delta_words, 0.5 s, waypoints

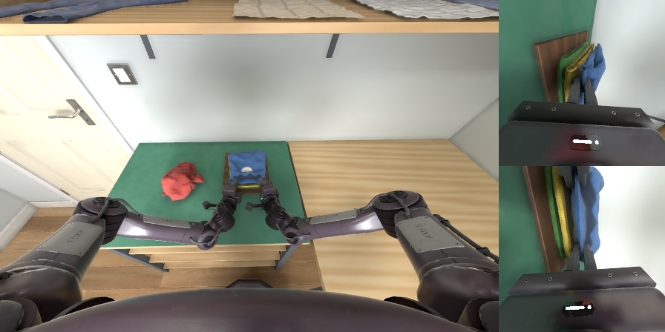R 52 626 431, -22 28 93, -1 -96 29, 8. L -63 625 426, 13 29 95, -1 -96 29, 7. Base. Head 0 50. Camera 1489, 0 77 64, 100 0 0

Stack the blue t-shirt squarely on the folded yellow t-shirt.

R right 1 up 1 open 9 L near 1 tipaway 0 open 15 B500500500
